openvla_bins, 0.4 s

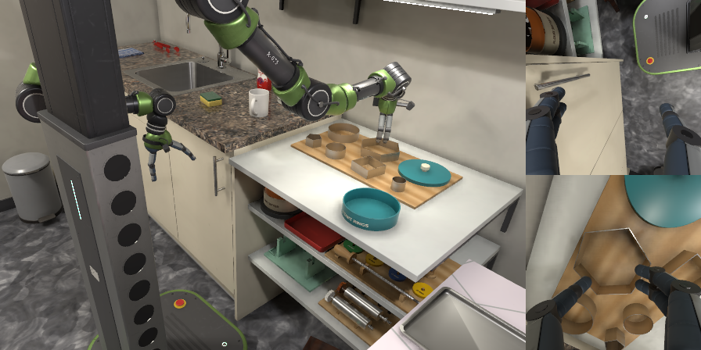R 410 -144 1404, 0 83 56, -21 55 -81, 60, tips 0 -39 145, 12 38 146, -12 38 146. L -310 -30 1401, 29 73 62, -83 52 -22, 126, tips 0 75 145, 12 -74 147, -12 -74 147. Base. Camera 1526, 2 -86 -50

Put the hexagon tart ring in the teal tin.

128 136 131 128 128 128 121 128 128 128 128 128 128 128 128 128 129 136 131 128 128 128 255 128 128 128 128 128 128 128 128 128 128 128 128
